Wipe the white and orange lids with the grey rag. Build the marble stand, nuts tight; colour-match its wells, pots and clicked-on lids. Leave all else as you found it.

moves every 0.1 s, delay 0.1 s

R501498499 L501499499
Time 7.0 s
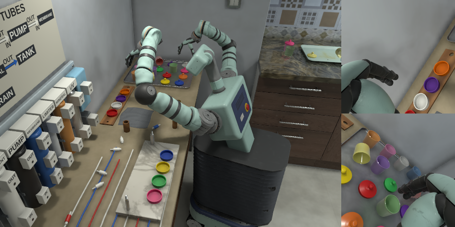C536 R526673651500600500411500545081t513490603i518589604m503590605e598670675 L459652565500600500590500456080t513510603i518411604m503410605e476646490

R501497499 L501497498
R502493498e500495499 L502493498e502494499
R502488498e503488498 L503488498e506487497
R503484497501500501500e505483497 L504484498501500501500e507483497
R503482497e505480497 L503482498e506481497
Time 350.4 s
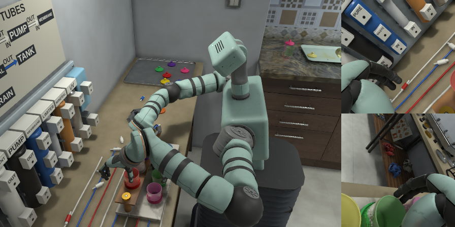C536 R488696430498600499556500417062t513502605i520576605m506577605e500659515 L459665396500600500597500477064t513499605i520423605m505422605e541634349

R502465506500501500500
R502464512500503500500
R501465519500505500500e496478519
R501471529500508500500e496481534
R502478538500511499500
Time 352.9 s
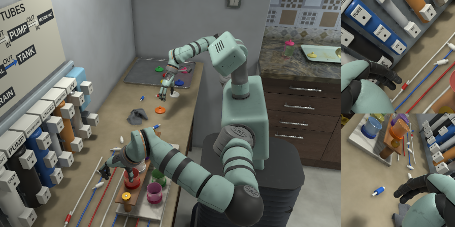C536 R496683545499600499441498419062t513502605i520576605m506577605e568637609 L459664397500600500597500477064t513499605i520423605m505422605e541634349

R510504551501515500500
R511504551501516499500
R511505551500516499500
R511504551500516500500e523491491
R511504551501516500500
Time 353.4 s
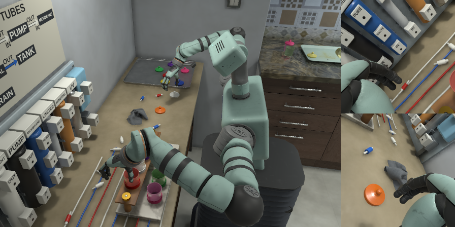C536 R502686574499600499420499440062t513502605i520576605m506577605e589627604 L459664397500600500597500477064t513499605i520423605m505422605e541634349

R511504551501516500500
R512504550501516500500
R512504550501516499500
R512504550501516499500
R513504550501516500500
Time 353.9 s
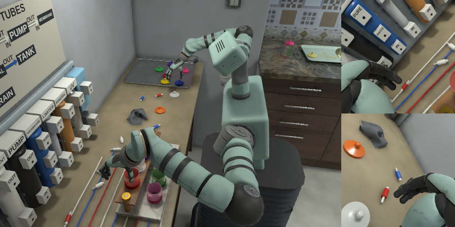C536 R508689605500600499404499471062t513502605i520576605m506577605e598624600 L459664397500600500597500477064t513499605i520423605m505422605e541634349

R513504550500516500500
R512504550500516500500
R512505550501516500500
R513505549501516500500
R513504549501516499500
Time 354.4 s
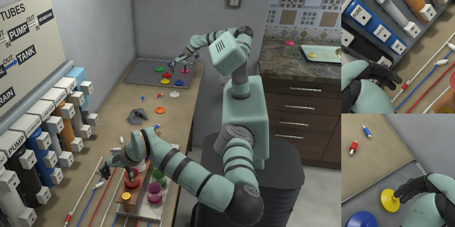C536 R515693634499600499400499501062t513502605i520576605m506577605e598624600 L459664397500600500597500477064t513499605i520423605m505422605e541634349

R513504549501516499500
R513505549500517500500
R513506549501517500500
R513508546501515500500
R511511542501514500500
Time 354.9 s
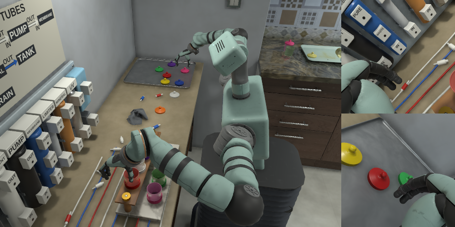C536 R522695659500600499404500529062t513502605i520576605m506577605e592628604 L459664397500600500597500477064t513499605i520423605m505422605e541634349

R507513529501510500500
R504513515500505500500
R501508505500502500500
hold
hold
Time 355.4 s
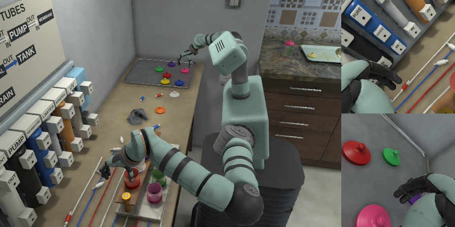C536 R525702673500600499410500543062t513502605i520576605m506577605e586634608 L459664397500600500597500477064t513499605i520423605m505422605e541634349

hold
R501502499t500503500i500497500m499497500
R501507499t500505500i500495500m499495500
R501509499i500495500
R501509499t500505500i500495500m500495500
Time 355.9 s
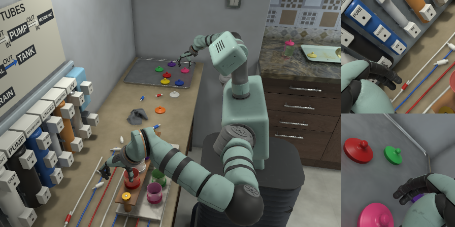C536 R525704672500600500410500543058t513504605i520574605m505574605e586635608 L459664397500600500597500477064t513499605i520423605m505422605e541634349

R500506499t500504500i500495500m500495500
R500503499t500504500i500495500m500495500
R501501499t500504500i500495500m500495500
Rt500504500i500495500m500495500
Rt500504500i500495500m500495500
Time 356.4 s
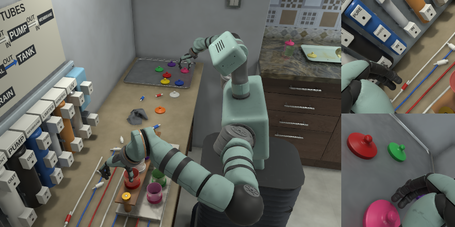C536 R525708672500600500410500543043t513511605i520566605m505566605e585636608 L459664397500600500597500477064t513499605i520423605m505422605e541634349

Rt500504500i500495500m500495500
Rt500504500i500495500m500495500
Rt499504500i500495500m500495500
Rt499504500i500495500m500495500
Rt500505500i500495500m500495500
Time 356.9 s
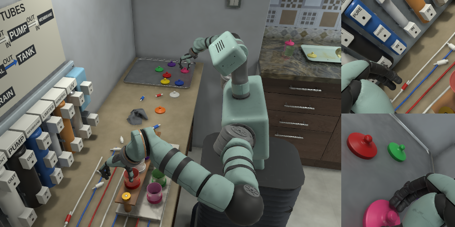C536 R525708672500600500410500544030t513516605i520558605m505559605e585636608 L459664397500600500597500477064t513499605i520423605m505422605e541634349

Rt500505500i500495500m500495500
Rt500505500i500495500m500495500
Rt500505500i500495500m500495500
Rt500505500i500495500m500495500
Rt500505500i500495500m500494500
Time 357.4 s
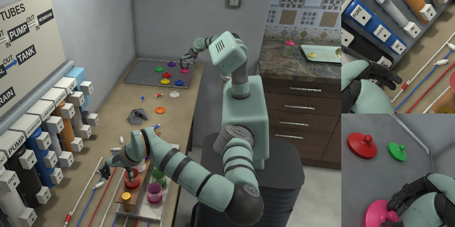C536 R525708672500600500410500544016t513523605i520551605m505551606e585636608 L459664397500600500597500477064t513499605i520423605m505422605e541634349

Rt500505500i500494500m500494500
Rt500501500i500494500m500494500
Ri499495499m500494499
Rt500508497i499497498m500498498
Rt501516495i498496497m500497497
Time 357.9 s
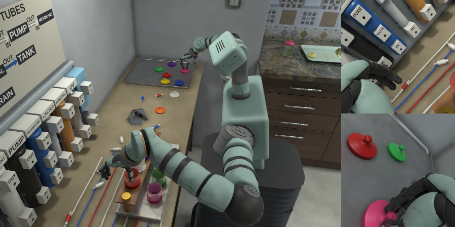C536 R525707672500600500410500544008t513524605i520544606m505544606e585636608 L459664397500600500597500477064t513499605i520423605m505422605e541634349

R500499500500500500500t502521493i498494497m500496497
Rt502518494m500494497
R501498499i498492497
R501497499
R501491499
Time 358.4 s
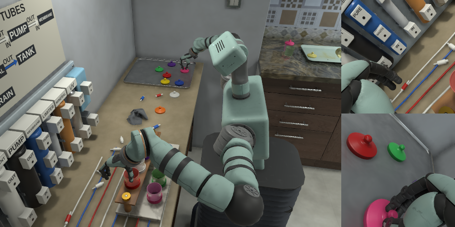C536 R525708672500600500410500544006t513528604i520546605m506546605e585636608 L459664397500600500597500477064t513499605i520423605m505422605e541634349

R501482499
R501473499
R501467499
R501471499
R501479500
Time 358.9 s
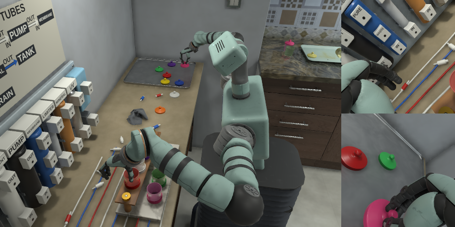C536 R525696672500600500410500544005t513528604i520546605m506546605e589635607 L459664397500600500597500477064t513499605i520423605m505422605e541634349

R500489500
hold
R501498499
hold
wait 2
B499499504
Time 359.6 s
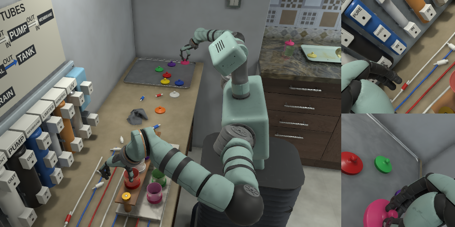C536 R525692672500600500410500544005t513528604i520546605m506546605e590635607 L459664397500600500597500477064t513499605i520423605m505422605e541634349

B496498515
B493495530
B489493545
B486491556
B484489564
